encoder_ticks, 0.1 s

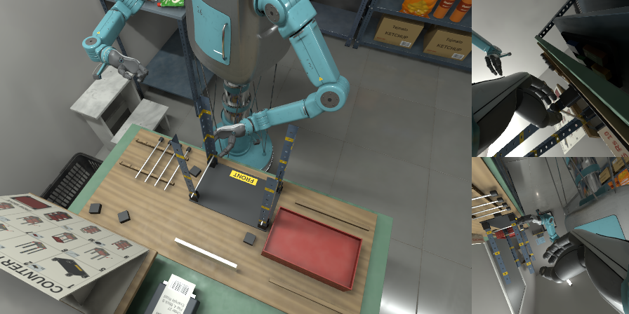R joints 39 37 -48 85 -41 73 -29, 426 -50 1095, 29 92 27, -84 38 -38, 16, tips 16 31 124, 24 62 125, 7 62 125. L joints -7 52 -57 103 -103 -56 47, 359 272 915, 92 40 2, -40 92 -1, 28, tips 15 -25 124, 24 -68 125, 6 -69 125. Torso joints 417. Base. Camera 668 713 1785, -34 -37 -86, -73 69 -1
2492,2464,1500,3015,1583,2877,1719,16,16,31,124,24,62,125,7,62,125,1971,2638,1395,3220,881,1416,2579,28,15,-25,124,24,-68,125,6,-69,125,417,0,0,2048

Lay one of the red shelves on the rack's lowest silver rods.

2492,2465,1500,3016,1583,2877,1719,17,16,31,124,24,61,125,7,62,125,1947,2635,1387,3234,870,1396,2563,28,15,-25,124,24,-68,125,6,-69,125,417,0,0,2048
